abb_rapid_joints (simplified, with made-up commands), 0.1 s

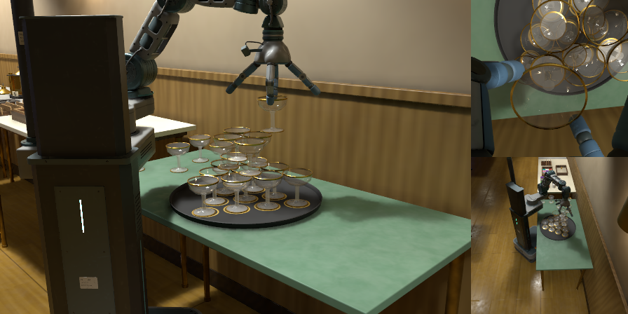R joints 12 91 27 75 1 78 -97, 122 -463 1024, 0 1 -100, 99 -11 0, 83, tips 0 -52 157, 126 0 136, 0 50 158, -126 0 136. Torso joints 584. Base. Camera -1318 -444 1227, 96 6 -26, 6 -100 -2
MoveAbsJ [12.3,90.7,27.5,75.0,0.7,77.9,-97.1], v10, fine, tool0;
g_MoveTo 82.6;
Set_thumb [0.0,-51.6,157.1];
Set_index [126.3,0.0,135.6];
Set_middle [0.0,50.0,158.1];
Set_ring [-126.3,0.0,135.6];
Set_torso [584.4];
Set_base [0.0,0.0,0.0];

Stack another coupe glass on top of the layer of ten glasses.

MoveAbsJ [15.5,88.4,30.0,72.2,0.0,77.7,-96.5], v200, fine, tool0;
g_MoveTo 67.6;
Set_thumb [0.0,-47.0,156.7];
Set_middle [0.0,43.0,157.2];
Set_ring [-126.4,0.0,135.6];
